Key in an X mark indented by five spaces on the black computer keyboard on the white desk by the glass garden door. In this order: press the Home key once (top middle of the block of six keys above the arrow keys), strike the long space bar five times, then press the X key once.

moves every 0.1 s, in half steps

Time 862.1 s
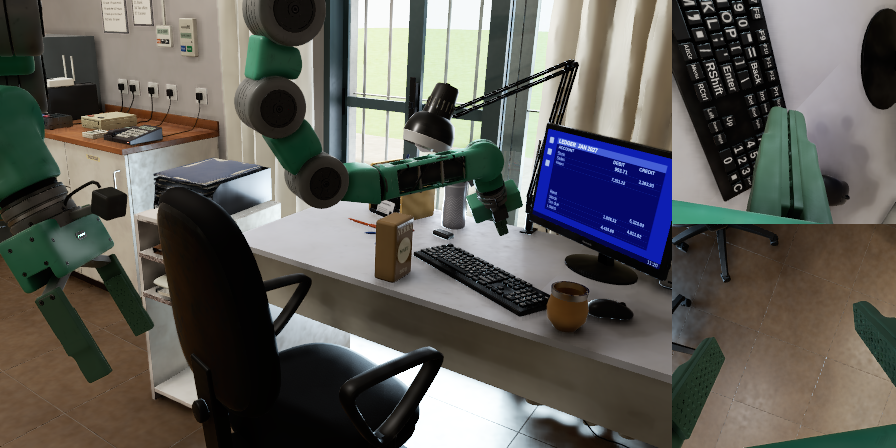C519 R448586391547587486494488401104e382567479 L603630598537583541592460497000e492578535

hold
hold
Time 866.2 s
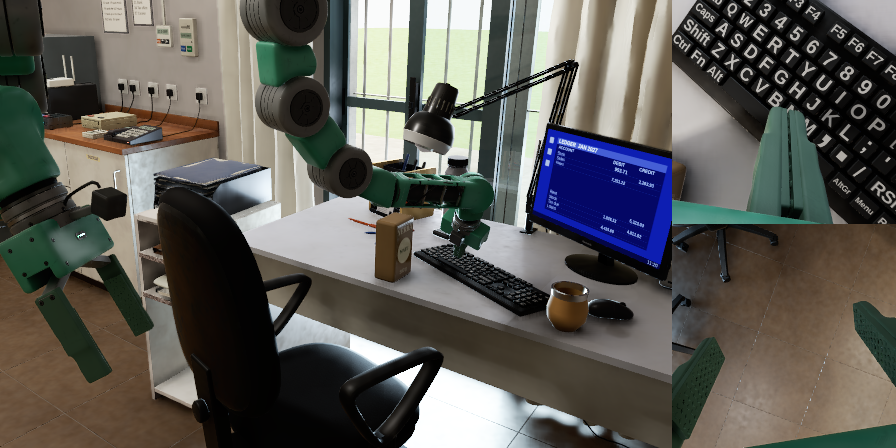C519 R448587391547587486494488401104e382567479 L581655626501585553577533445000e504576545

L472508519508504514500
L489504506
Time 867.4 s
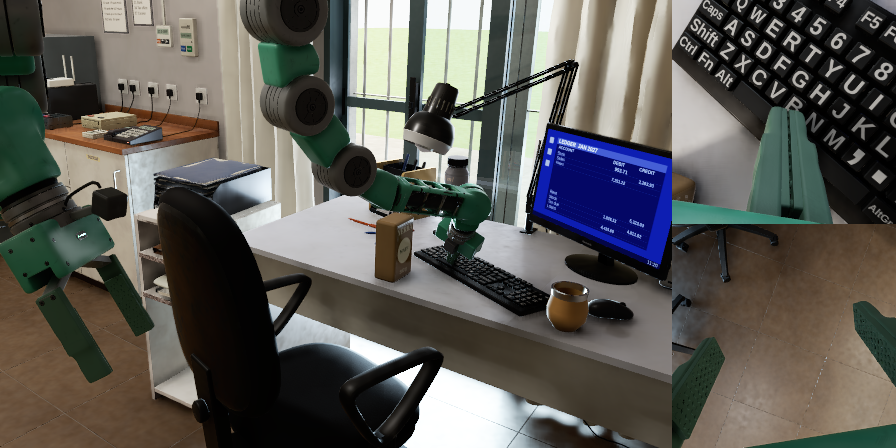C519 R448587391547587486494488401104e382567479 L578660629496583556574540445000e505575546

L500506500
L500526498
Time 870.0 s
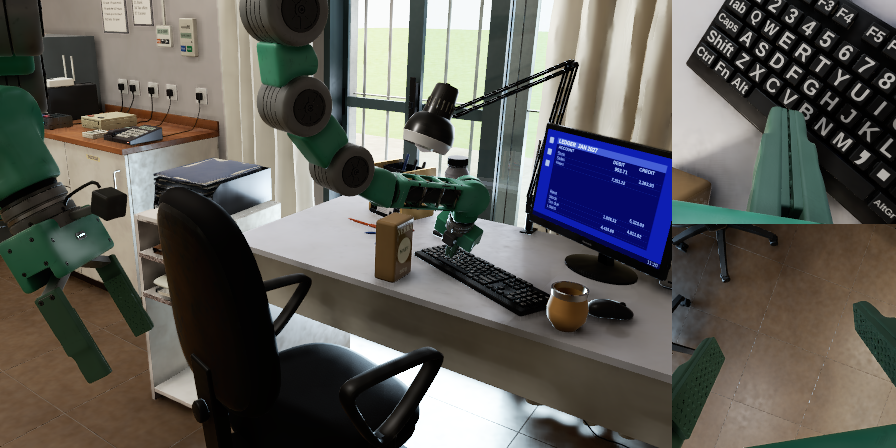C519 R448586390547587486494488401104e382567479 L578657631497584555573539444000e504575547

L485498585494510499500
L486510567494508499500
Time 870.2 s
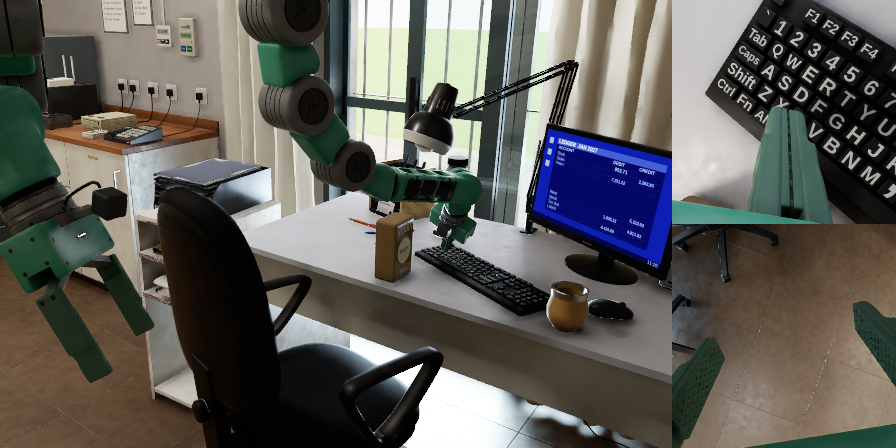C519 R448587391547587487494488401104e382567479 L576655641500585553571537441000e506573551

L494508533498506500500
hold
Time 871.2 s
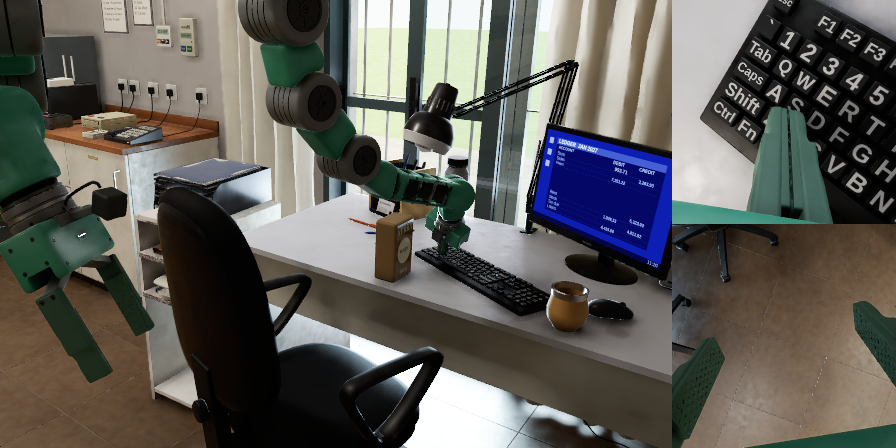C519 R448587391547587486494488401104e382567479 L575661645501585552570537438000e508572555

L500454502500500500540
L500428502500500500540
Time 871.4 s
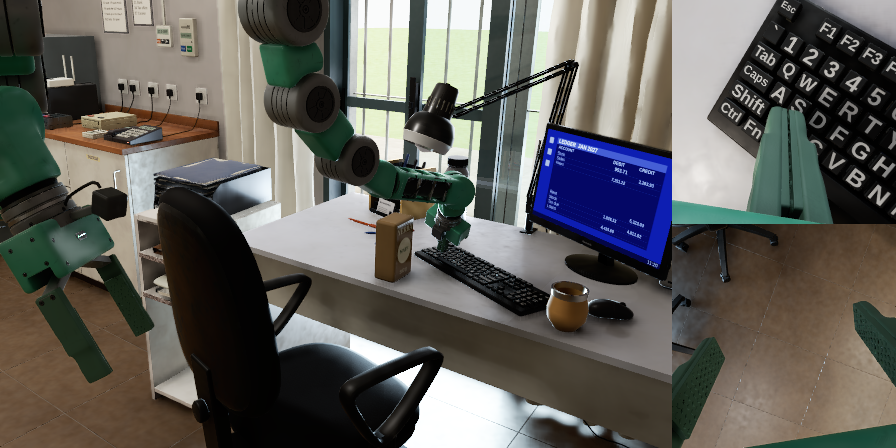C519 R448587391547587486494488401104e382567479 L575657645501585552570537438000e507572554

L500416502500500500540
L500404502500500500540
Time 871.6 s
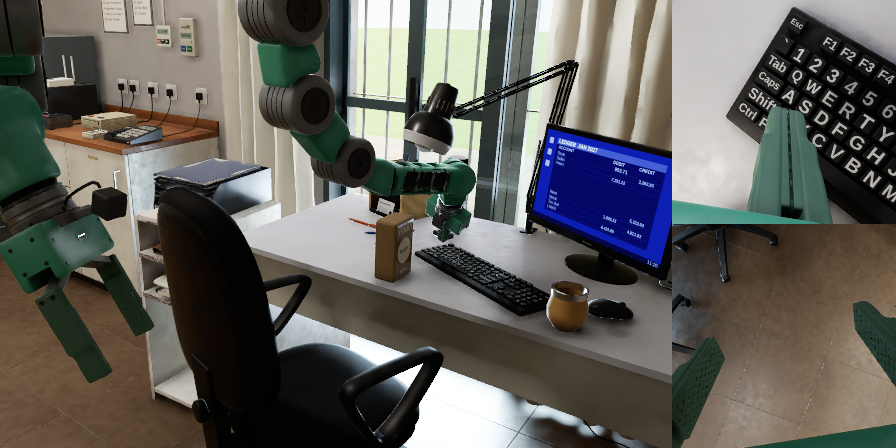C519 R448587391547587486494488401104e382567479 L575649645501585552570537438000e505573552

L500400502500500500540
L500394500500498502540e495498495
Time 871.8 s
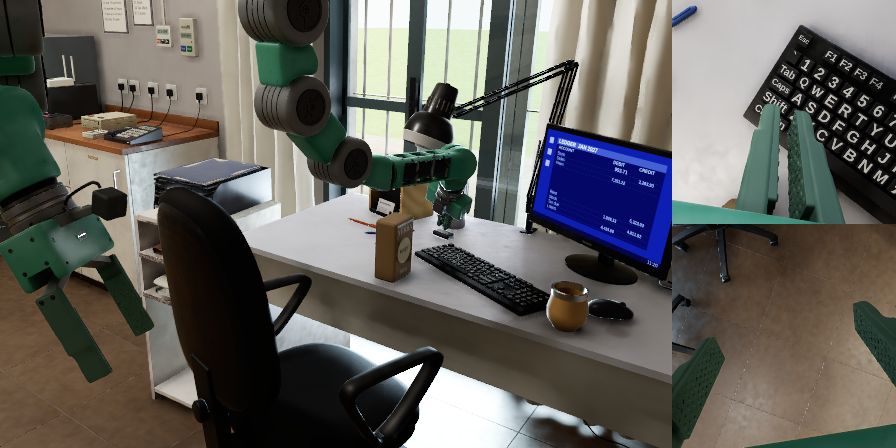C519 R448587391547587486494488401104e382567479 L575640645502585552570536438013e503573551

L500392500500498502540e498496498
L502394500500500500540e502492502
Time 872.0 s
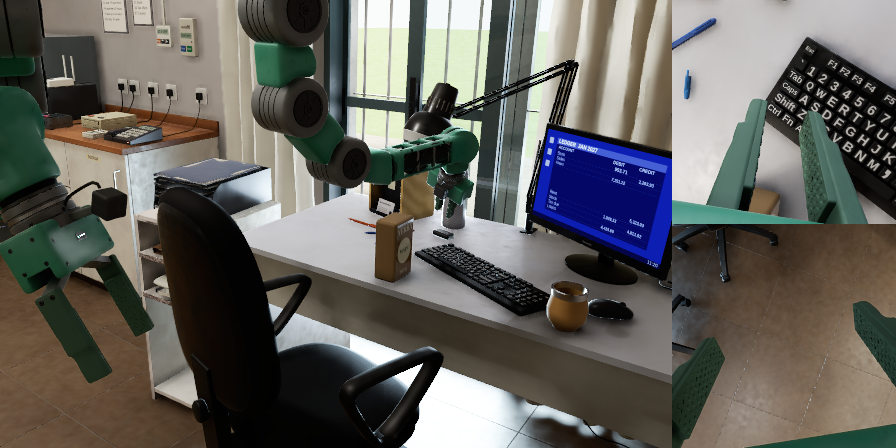C519 R448587391547587486494488401104e382568479 L575632645501585552570537439027e503573550

L502404500498500500540e503488505
L500420502498500500540e507490507
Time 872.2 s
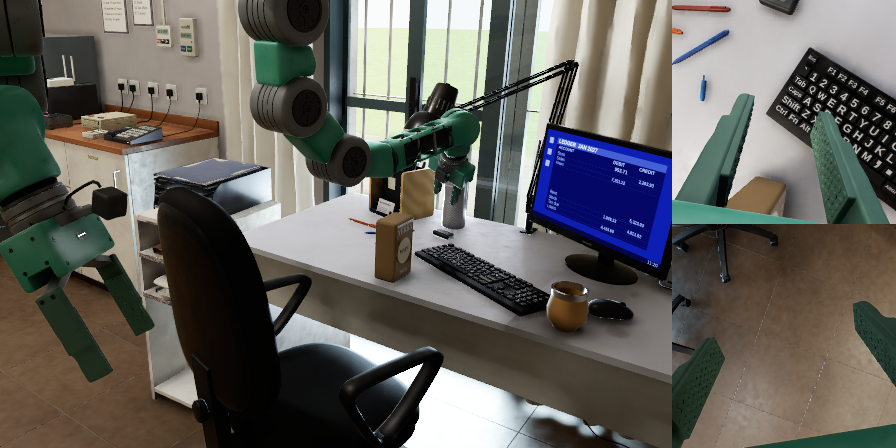C519 R448586391547587486494488401104e382567479 L575619645501585552570536438049e503571550

L500438502500500502540
L500464502500500502540
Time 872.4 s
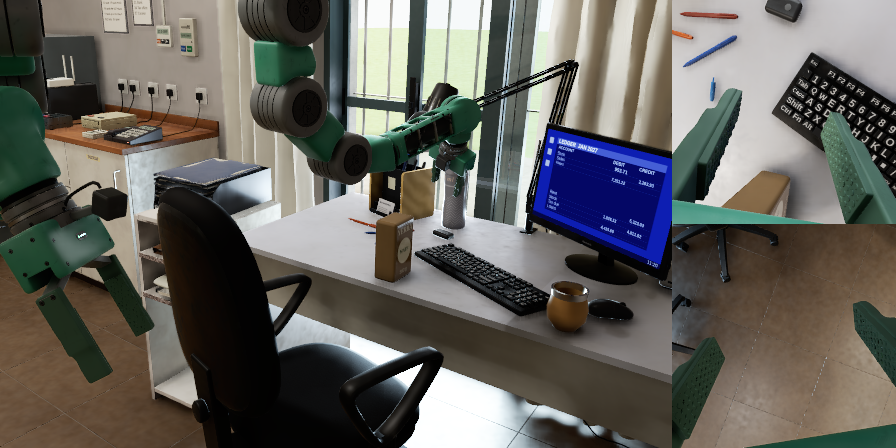C519 R448587391547587486494488401104e382567479 L575612646501586552570536438067e504571551

L500488498500500500537
hold
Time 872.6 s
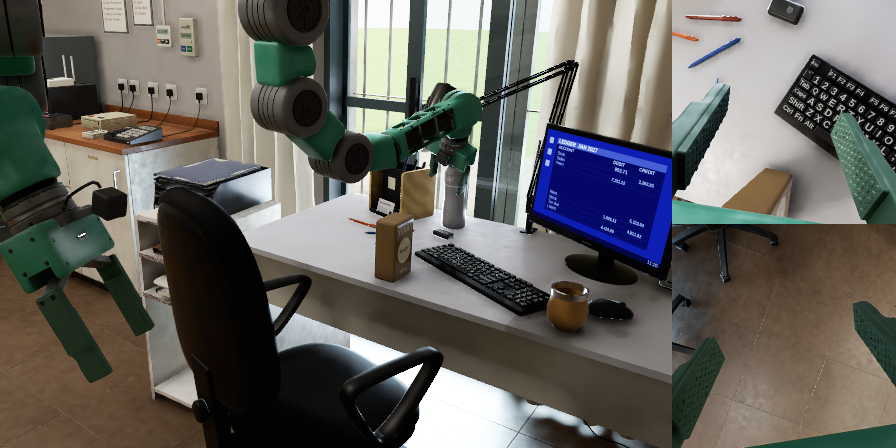C519 R448587391547587486494488401104e382567479 L575611645501586551570536438081e504570551

hold
hold
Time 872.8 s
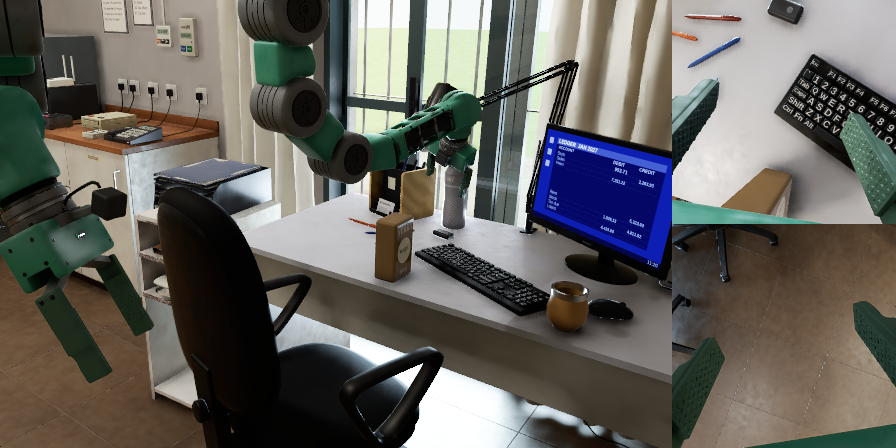C519 R448586391547587486494488401104e382567479 L575611645501586552570536438103e504570551

hold
hold
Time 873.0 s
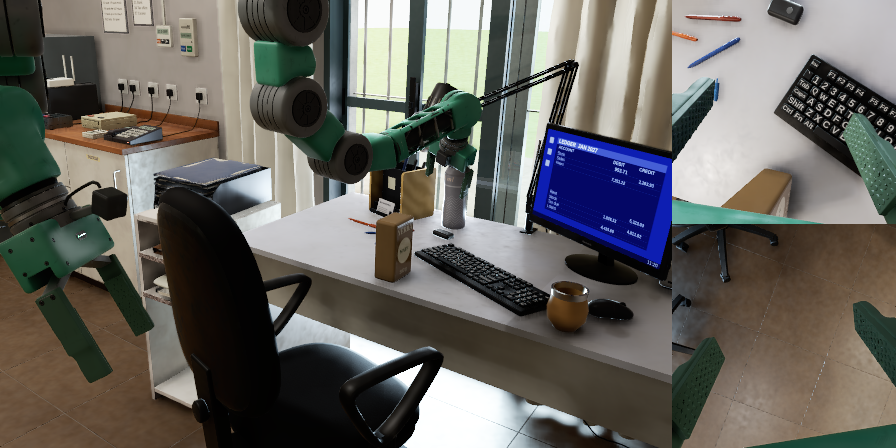C519 R448587391547587486494488401104e382567479 L575611645501586552570536438104e504570551

hold
hold
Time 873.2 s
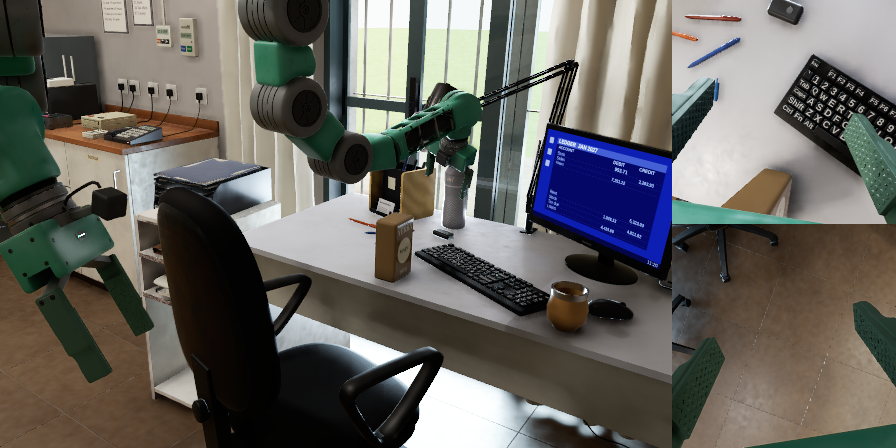C519 R448587391547587486494488401104e382567479 L575611645501586552570536438104e504570551

hold
hold
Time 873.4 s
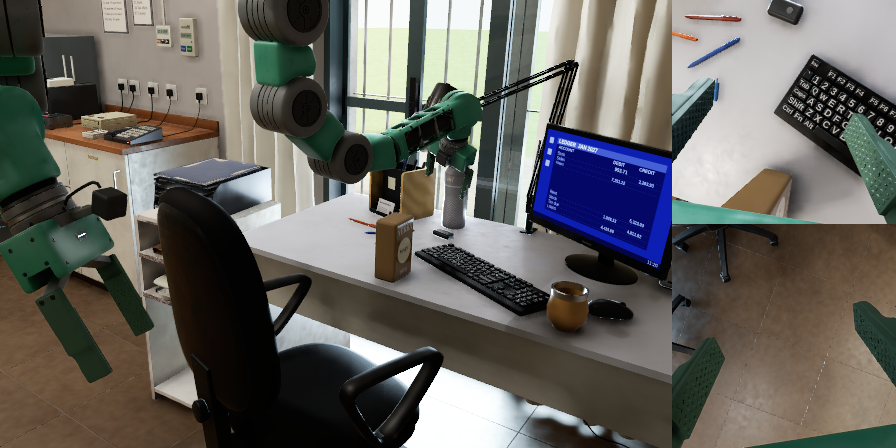C519 R448587391547587486494488401104e382567479 L575611645501586552570536438104e504570551

hold
hold
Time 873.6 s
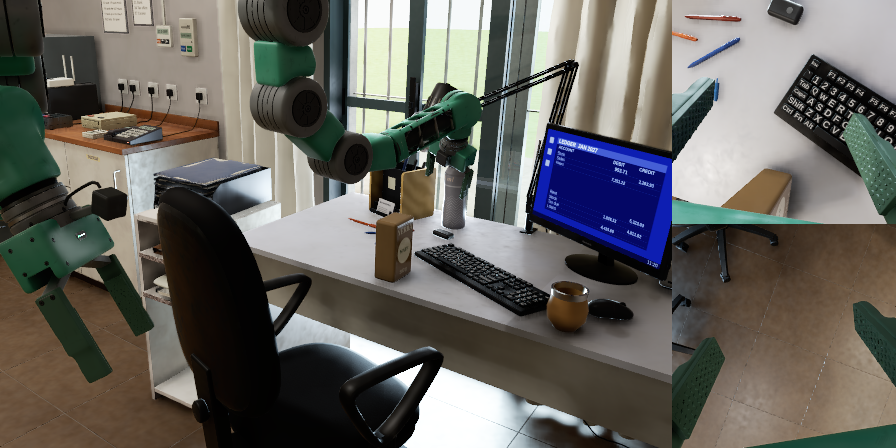C519 R448587391547587486494488401104e382567479 L575611645501586552570536438104e504570551

done
